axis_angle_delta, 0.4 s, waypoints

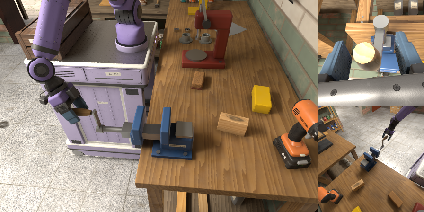R 170 -723 1032, 47 -17 -87, 0 98 -19, 66. Camera 526 -1231 1584, -9 71 -69, 99 10 -2

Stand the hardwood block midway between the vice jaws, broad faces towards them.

position: -1.1 0.4 2.2; rotation: -0.53 0.31 0.79 0.7; gripper: 9.4
